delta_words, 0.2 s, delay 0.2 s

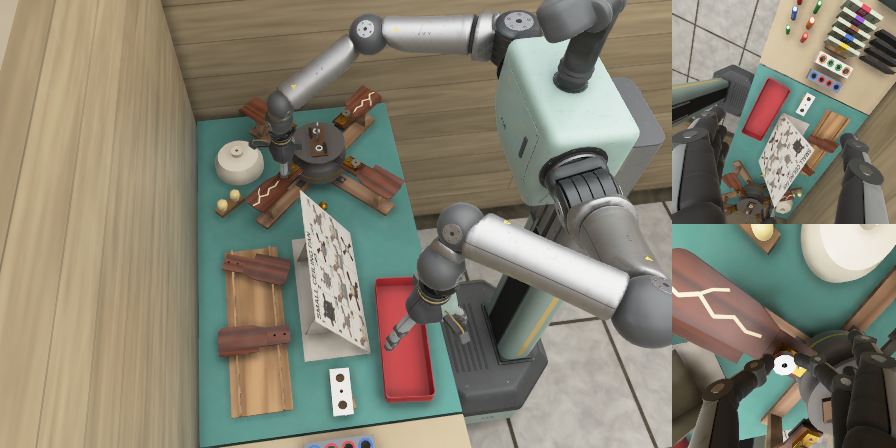R -160 1414 1152, -1 100 9, -4 -9 100, 20, tips 0 -19 144, 23 78 145, 0 18 146, -23 78 145. L 165 1066 476, 0 100 0, -89 0 -47, 126, tips 0 76 145, 23 -74 147, 0 -74 147, -23 -74 147. Base. Camera 1565, 0 83 56, 100 0 0

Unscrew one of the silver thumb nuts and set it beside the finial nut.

R right 4 ccw 10 open 2t500498499i500500500m500501500r500500500 L right 1 tipaway 0 B500500500
